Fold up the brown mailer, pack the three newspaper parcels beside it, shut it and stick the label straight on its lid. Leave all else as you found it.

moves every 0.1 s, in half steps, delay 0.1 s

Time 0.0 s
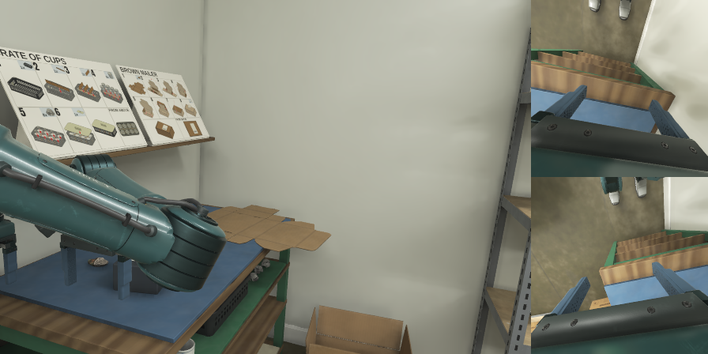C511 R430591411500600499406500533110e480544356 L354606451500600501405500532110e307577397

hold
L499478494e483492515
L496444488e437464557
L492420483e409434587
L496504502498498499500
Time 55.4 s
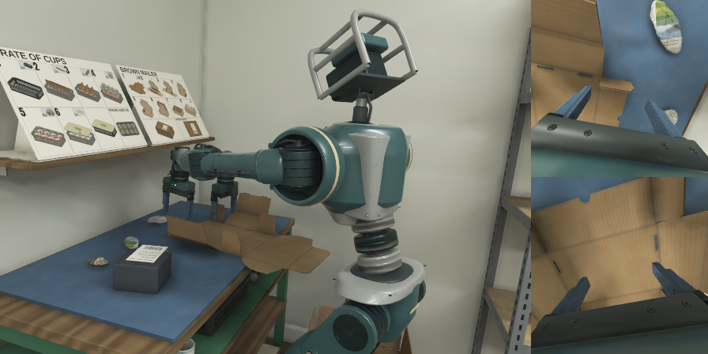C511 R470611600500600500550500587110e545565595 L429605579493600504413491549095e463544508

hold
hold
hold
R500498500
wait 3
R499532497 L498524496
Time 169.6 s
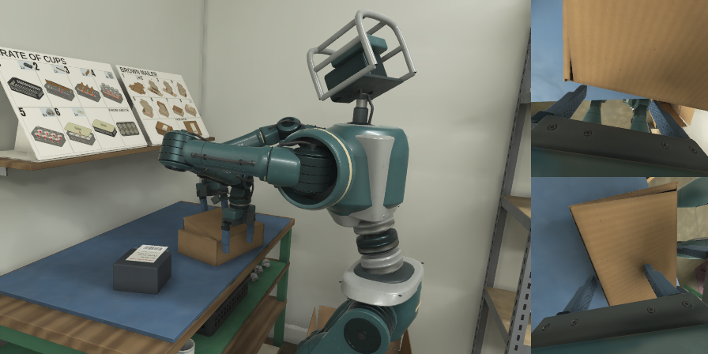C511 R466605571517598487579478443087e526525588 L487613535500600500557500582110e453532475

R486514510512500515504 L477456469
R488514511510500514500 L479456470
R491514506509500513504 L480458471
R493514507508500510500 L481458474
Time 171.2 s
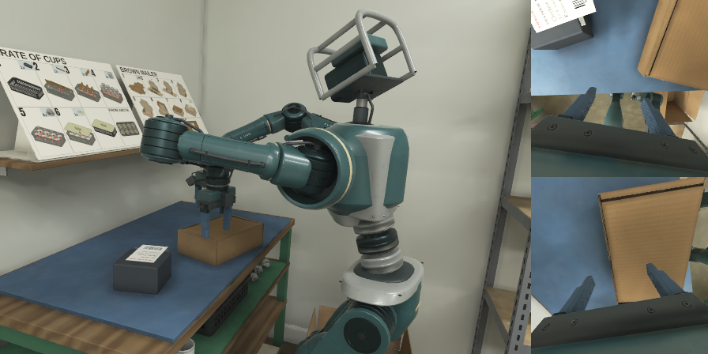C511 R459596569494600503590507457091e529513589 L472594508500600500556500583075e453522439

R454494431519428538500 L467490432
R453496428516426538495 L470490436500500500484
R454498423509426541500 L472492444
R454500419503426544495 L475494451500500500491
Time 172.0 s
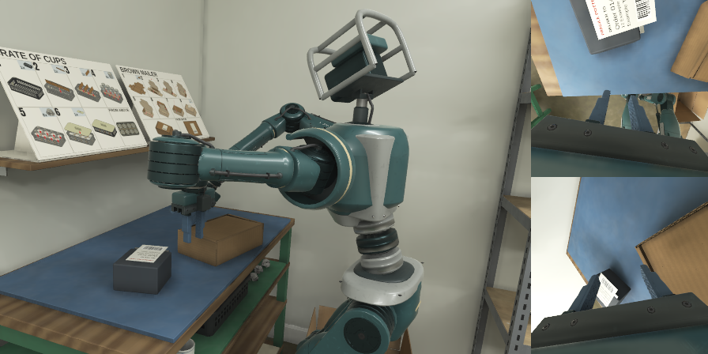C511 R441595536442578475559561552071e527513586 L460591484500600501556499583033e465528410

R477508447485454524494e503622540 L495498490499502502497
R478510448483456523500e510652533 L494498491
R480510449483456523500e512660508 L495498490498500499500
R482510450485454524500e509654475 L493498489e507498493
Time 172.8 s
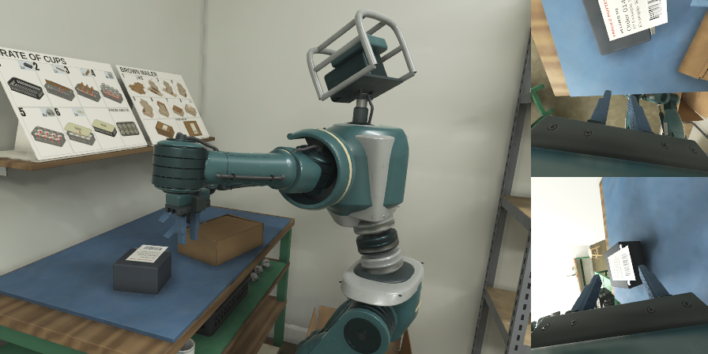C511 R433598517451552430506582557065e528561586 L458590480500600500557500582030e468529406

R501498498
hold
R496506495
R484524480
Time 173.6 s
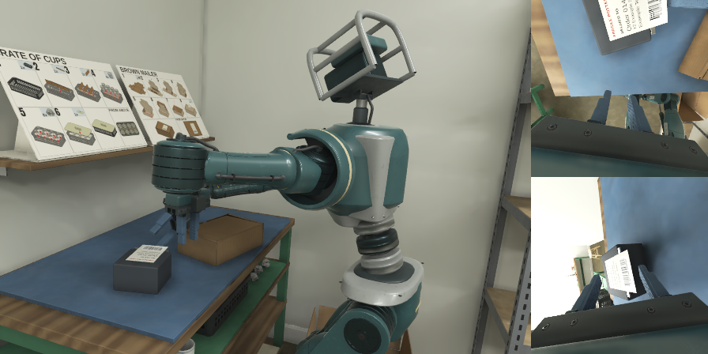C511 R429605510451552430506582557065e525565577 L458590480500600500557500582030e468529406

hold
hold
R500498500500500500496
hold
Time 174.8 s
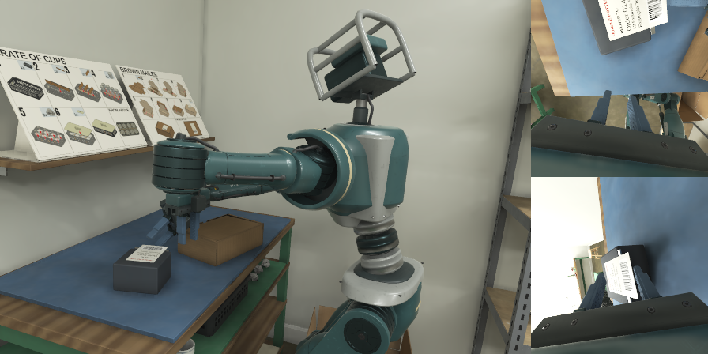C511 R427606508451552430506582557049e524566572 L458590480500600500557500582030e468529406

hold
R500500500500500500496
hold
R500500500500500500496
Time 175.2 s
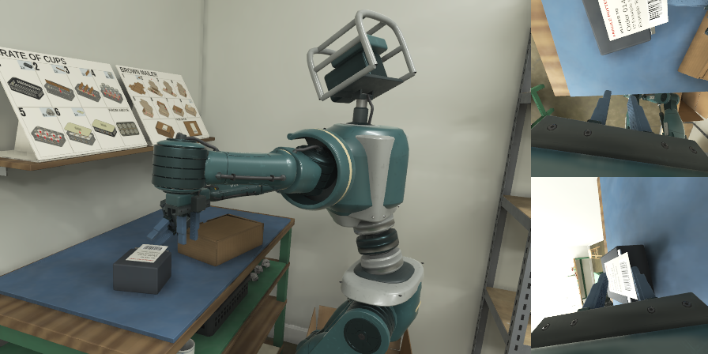C511 R427606508451552430506582557041e524566572 L458590480500600500557500582030e468529406

hold
R500500500500500500496
hold
R500500500500500500496
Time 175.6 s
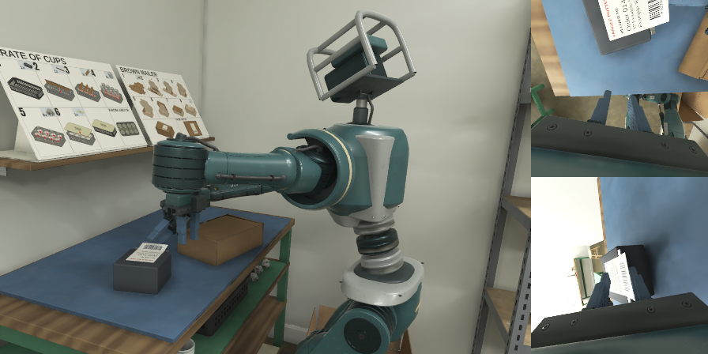C511 R427606508451552430506582557033e524566572 L458590480500600500557500582030e468529406

hold
R500500500500500500496
hold
R500500500500500500496
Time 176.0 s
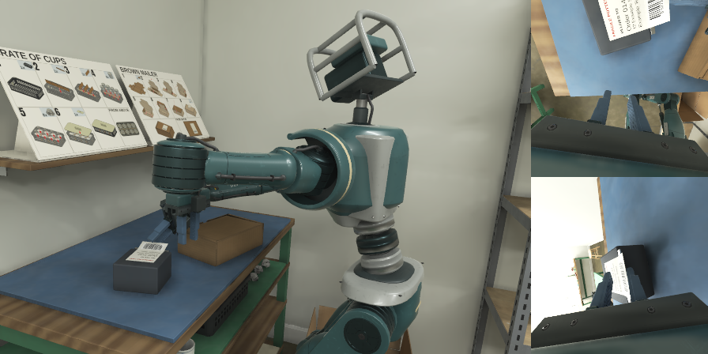C511 R427606508451552430506582557025e524566572 L458590480500600500557500582030e468529406

hold
R500500500500500500496
hold
R500500500500500500496
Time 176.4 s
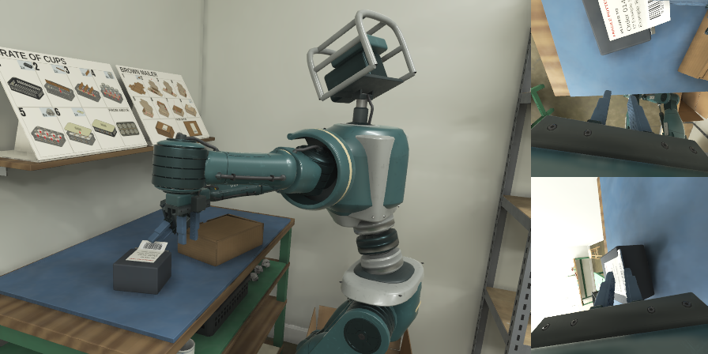C511 R427606508451552430506582557017e524566572 L458590480500600500557500582030e468529406

hold
R500500500500500500496
hold
R500500500500500500497
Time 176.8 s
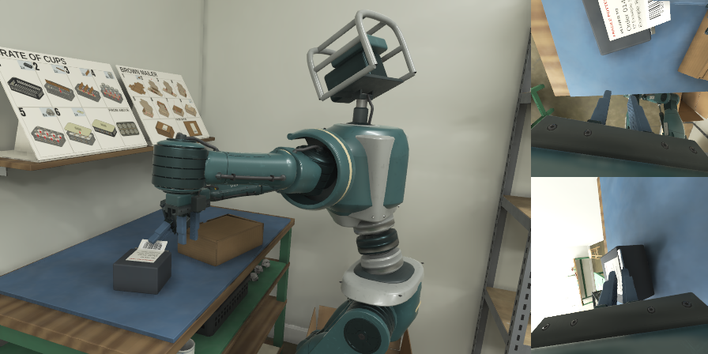C511 R427606508451552430506582557009e524566572 L458590480500600500557500582030e468529406

hold
R500500500500500500497
hold
hold
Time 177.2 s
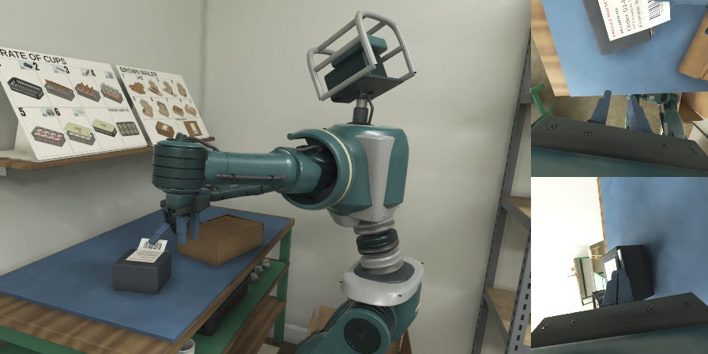C511 R427606508451552430506582557000e524566572 L458590480500600500557500582030e468529406

R501486498507500500500
R502470497513500499500
R502462497513500499500
R501462498513500499500
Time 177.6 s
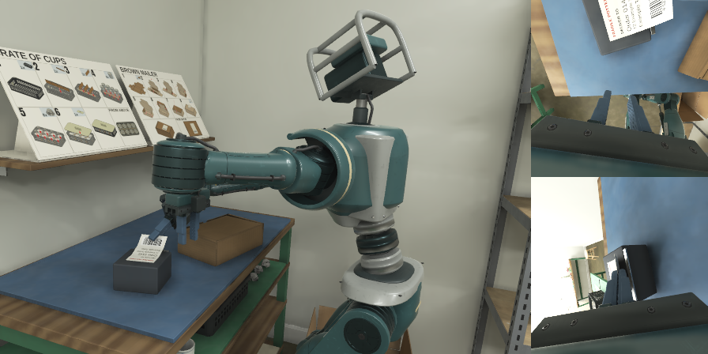C511 R427602508451556433506579561000e523562574 L458590480500600500557500582030e468529406

R502458494515500498500
R500454488515500498500
R500452486515500498500
R498450485515500498500
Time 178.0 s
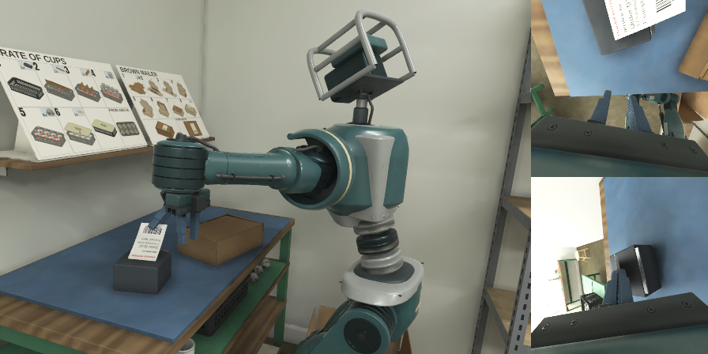C511 R427592506452564441507571570000e520549575 L458590480500600500557500582030e468529406

R499444483514500500500
R498446485512500500500
R499466490507500500500
hold
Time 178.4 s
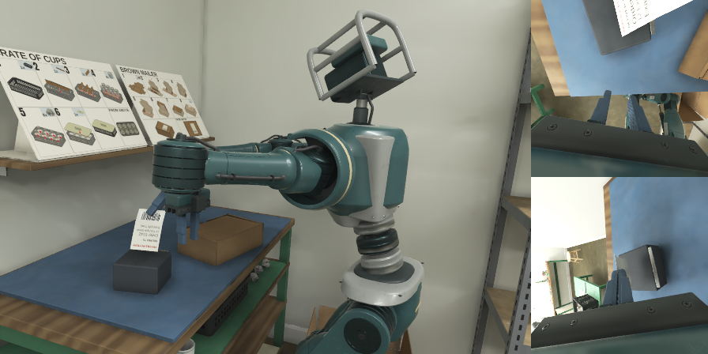C511 R427581503452569446508564576000e518539571 L458590480500600500557500582030e468529406

R500500500
hold
R504498505500496500500 L501500503500498500497
R526496531503482499500 L501500513502488497500
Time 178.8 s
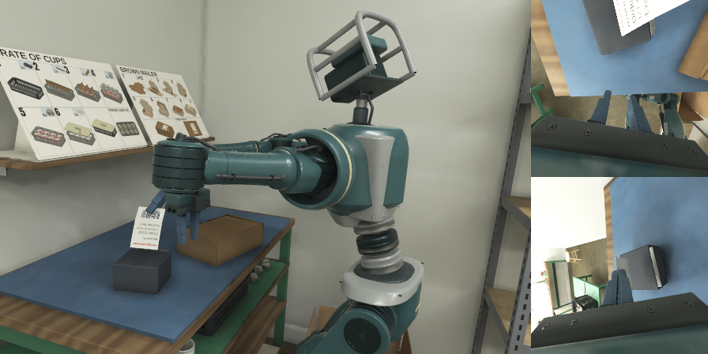C511 R427581503452569446508564576000e518539571 L458590480500600500557500582030e468529406

R548492559504468500500 L503502525503478492500
R562490575504460500500 L506502532502474489500
R565490577504456500500 L506502535502472489495
R564492574504456500500 L507504545501464487500
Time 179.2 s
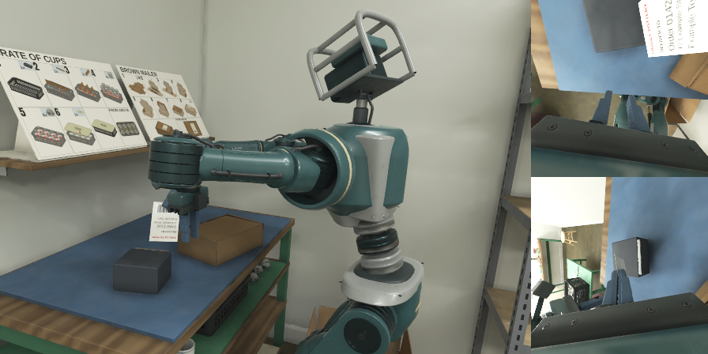C511 R439579517467571438486561578000e524542586 L459591487507600502541495591022e464527411

R563496573504458500500 L508504555502454482496
R563500576504458500500 L508504566503444481500
R563502576506458502500 L509506572504440479495e477490544
R561502572506458502500 L511506576505438477500
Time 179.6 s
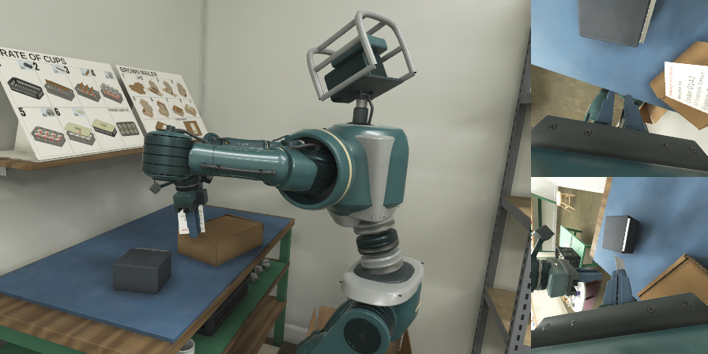C511 R452579533486573434463558572000e530544596 L461592500519598509503490600014e459526421

R558504570504460500500 L510506577505438477496
R550506563503466502500 L508504576505438477500
R546510558503468502500 L506504577505436477500
R545510552503470502500 L507504575504438479500
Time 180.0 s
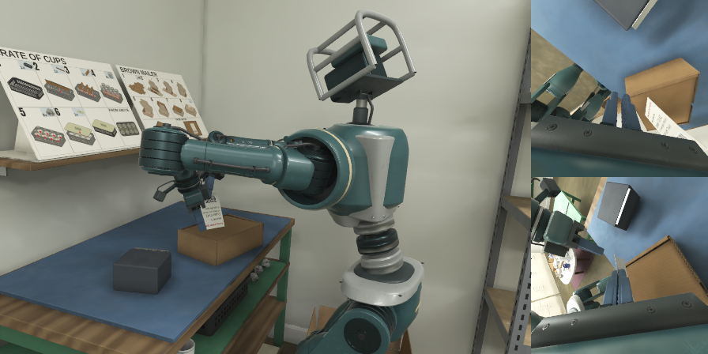C511 R462580545500575434446556563000e534544600 L463593514527594521462490592009e456526428

R544510554503470502500 L506504577505438477491
R542510553503472502500 L506504577505438477500e490500534
R539510551502474501500 L504504571504442479500
R525506532502482501500 L503502544501464487500
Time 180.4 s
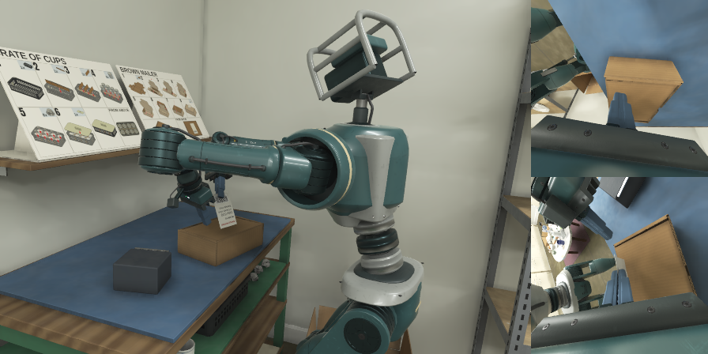C511 R471582556512577437433553552000e538545604 L464594531529588537424497565000e453527436

R509502513 L500502514500486496500
hold
hold
R497520501
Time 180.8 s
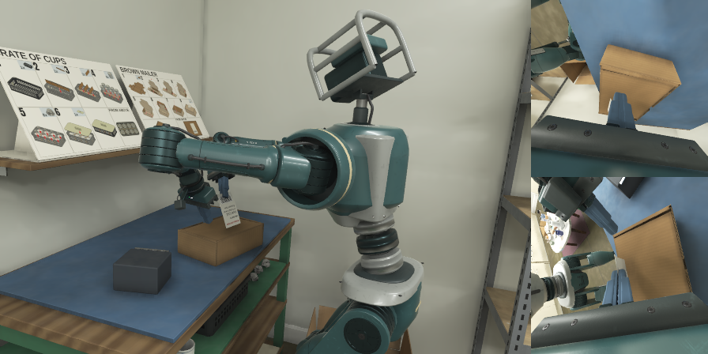C511 R473582559515577438430553548000e539545606 L464594534528587541418500557000e453527439

R493540500500498500500
R483544508
R473538516 L502500501
R472536518 L505502508503500499500
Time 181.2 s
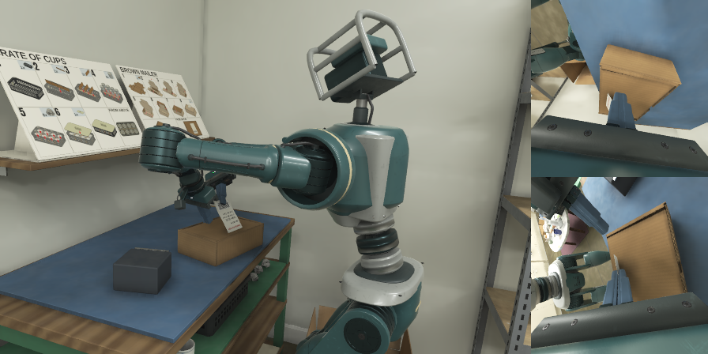C511 R470590561516577438430553547000e536548602 L464594534528587541418500557000e453527439

R476536516 L513504517504500498500
R484532511 L526508538508498495500
R489528507 L537512554510498492500
R492526505 L542516560509500494500
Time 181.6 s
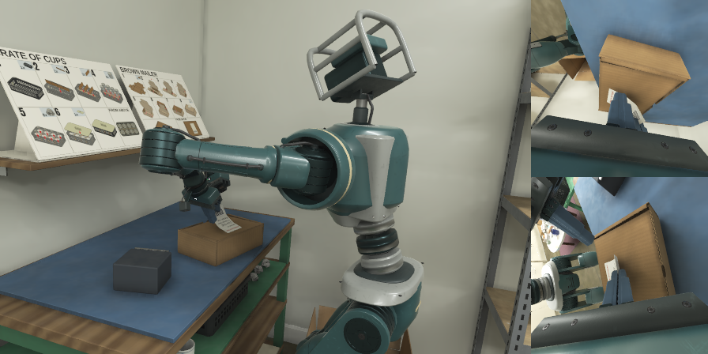C511 R467597563516577438430553547000e533549598 L468595540530584545417500556000e452528442

R495528504 L540518556505500496500
R495528504 L537518554
R496526502 L533520549
R497516501 L520524532
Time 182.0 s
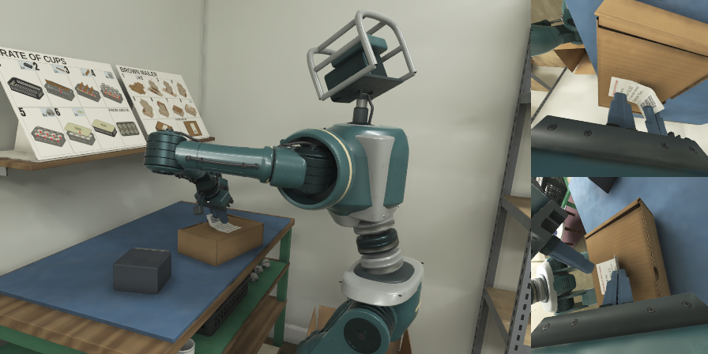C511 R465603564516577438429553547000e531552595 L477599553532582547417500556000e451531456

L508530510
L500530500
L501528498
L500518500
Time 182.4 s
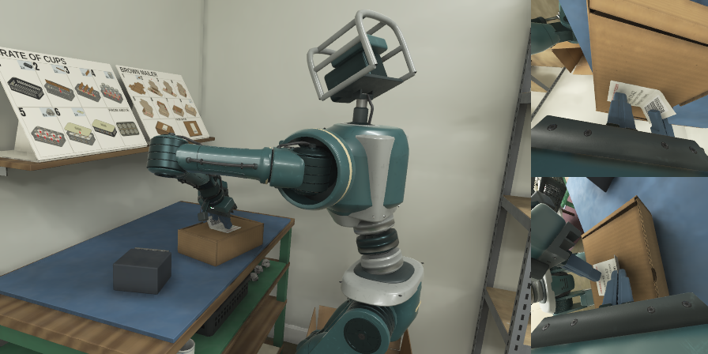C511 R465604564516577438430553547000e531552595 L478605555532582547417500556000e451533459

hold
hold
R500500500498500499516
hold
hold
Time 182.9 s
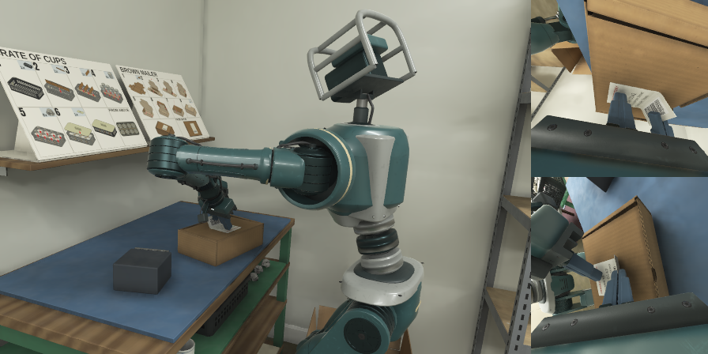C511 R465604564516577438429553547000e531552595 L478605555532582548417500556000e451534459

hold
hold
hold
R492490505508500510503
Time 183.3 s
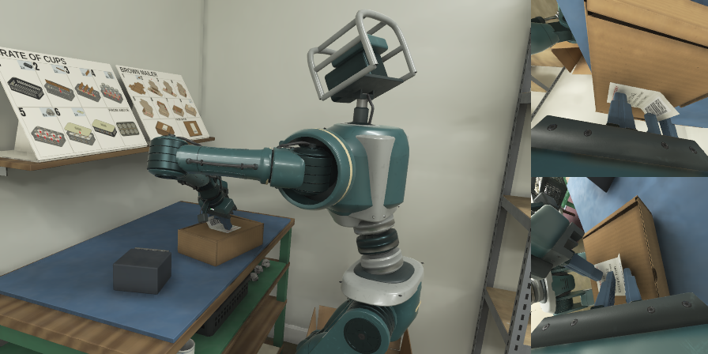C511 R465604564516577438430553547016e531552595 L478605555532582548417500556000e451534459

R484474511520500529500
R488464530524500537503
R502462553521500530500
R513464577514500519504
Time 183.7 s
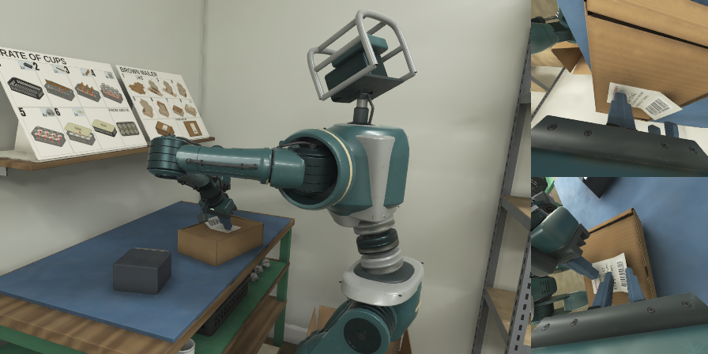C511 R463598568500586449421532553022e536549602 L478605555532582548417500556000e451534459

R523466590505500510500
R533470597503500507504 L500510500496500502510
R545476597504500505500 L497506501492500505507
R554480591504500505504 L493500503489500507510
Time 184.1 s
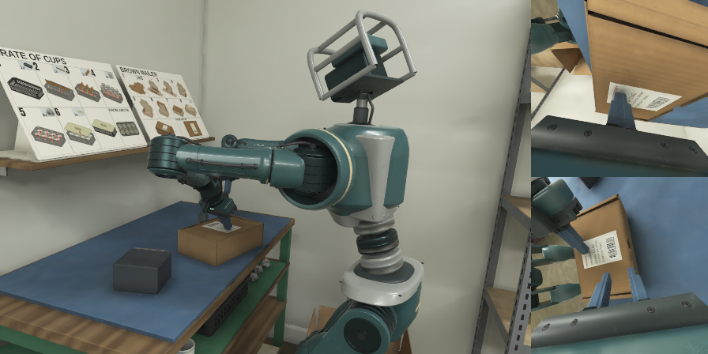C511 R469591587493588454419522554030e547545612 L478605555531583547417500556003e451534459

R561482586503500507500 L495492504485500509500
R565484584503500507504 L491484506484500511512
R568486586504500505500e570486532 L491480506483500513500
R558488573504500505500 L485486509479500515506
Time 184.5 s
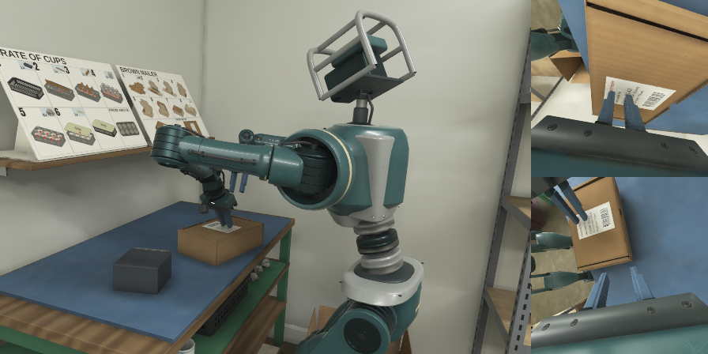C511 R483587606489589456418517555038e561543621 L477603556526589537417500556018e452529465

R543490556 L473494516469500523500
R526496533502500501500 L462506526458500528504
R511500516 L454514532451500533500
R502500504500500500503 L461516527460500526500
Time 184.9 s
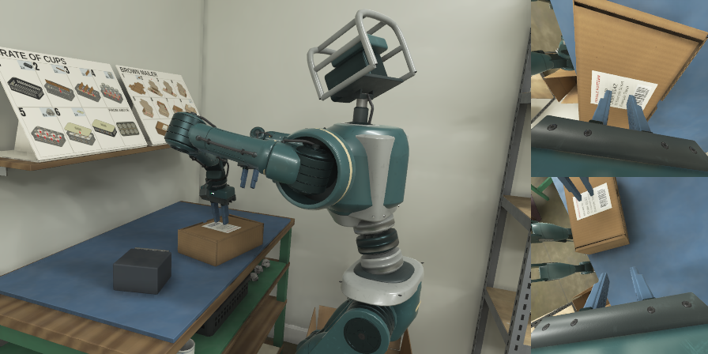C511 R491586616487590458418514556038e571541624 L470603560509599514417500556028e456522480

L480516513480500513500
L494520501495500504500
L498520499
L506508502
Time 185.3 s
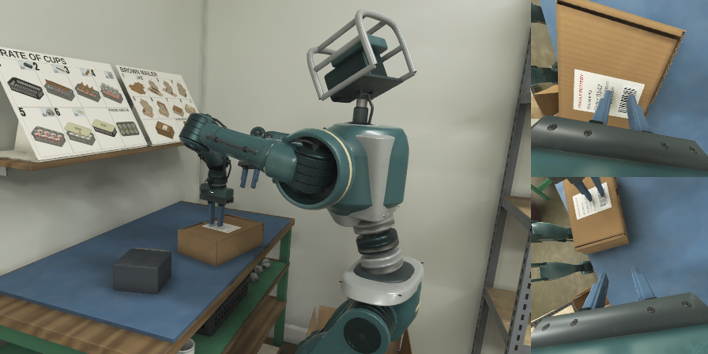C511 R491585616487590458418514556041e571541624 L467607562500600500417500556028e462523493

L516484505
L529478511
L536488514
L533504511
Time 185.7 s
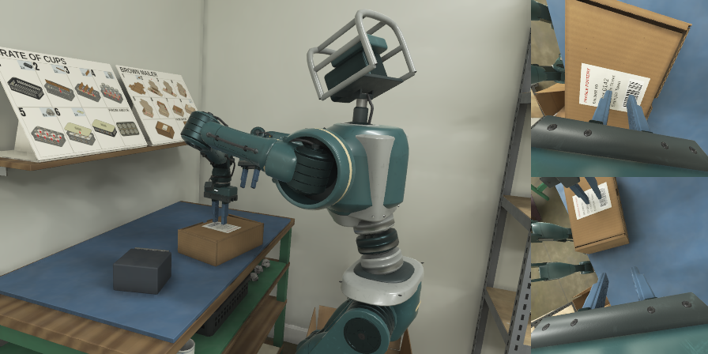C511 R491586616487590458418514556041e571541624 L471604564500600500417500556028e463521494

L517512506
L504516500e505502508
L500518500
L494504494
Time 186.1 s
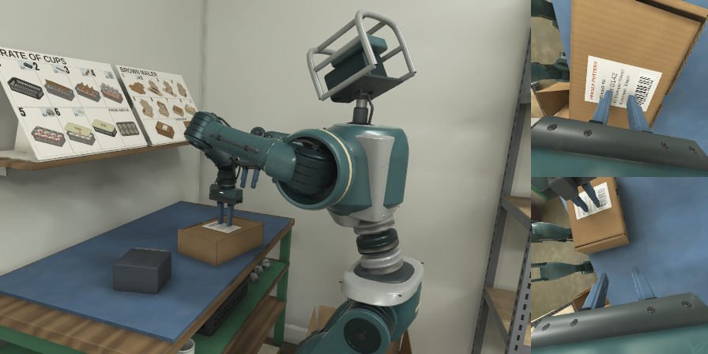C511 R491586616487590458418514556041e571541624 L474607565500600500417500556028e465521497

L487486480
L474480462
L465484447
L467498451
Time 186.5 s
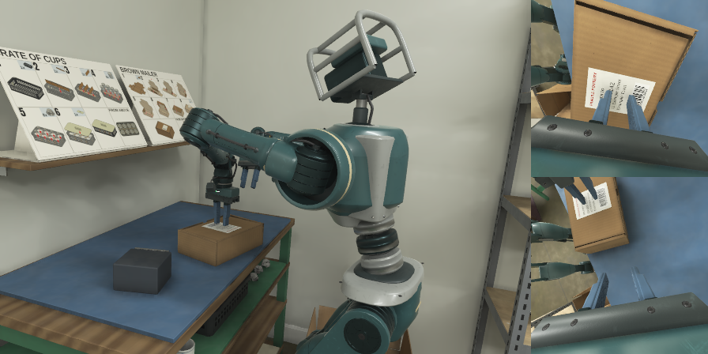C511 R491586616487590458418514556041e571541624 L470604560500600500417500556028e463519493

L483512475
L496518495
L500520500
L500516500
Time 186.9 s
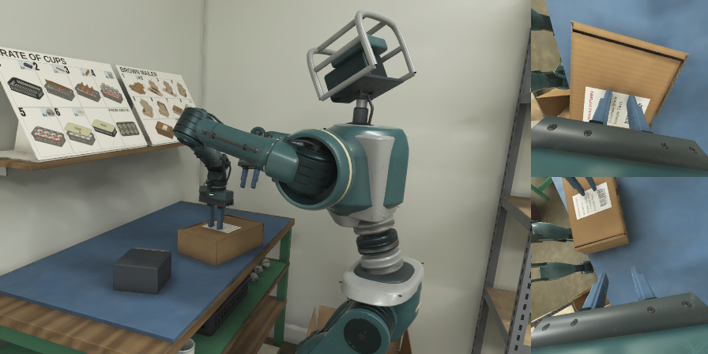C511 R491586616487590458418514556041e571541624 L467606555500600500417500556028e460519487

L500510500
hold
hold
hold
L500466500500500500503
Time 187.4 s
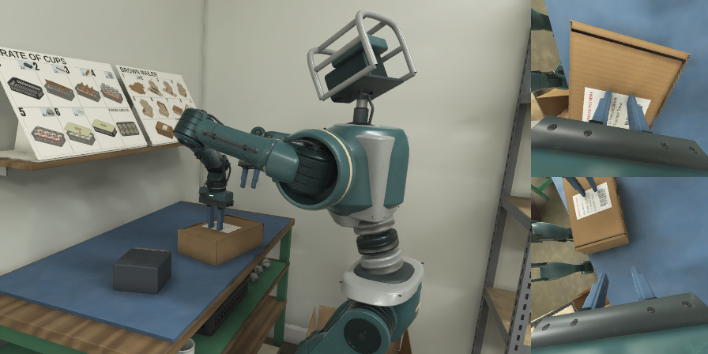C511 R491586616487590458418514556041e571541624 L467607555500600500417500556028e460520487

R502500501500500500508 L496426495500500500514
R512494500 L483420468
R523490501500500500513 L469446433500500500515
R528488501 L455464414
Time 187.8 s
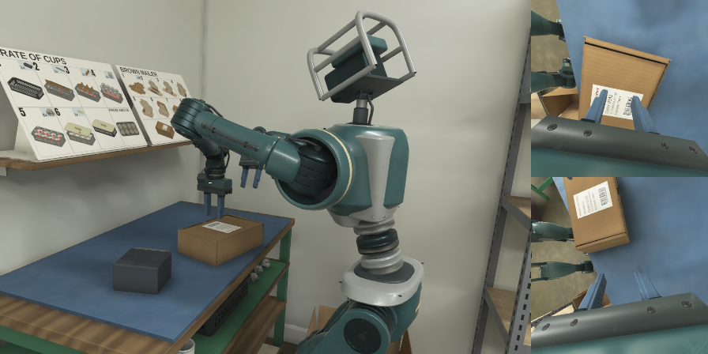C511 R492585616487590458418514556053e572541625 L465594550500600500417500556046e459514482

R528488501500500500512 L451470410500500500517
R529488502 L454470409
R531488500500500500512 L455470407500500500517
R531488500 L454470409
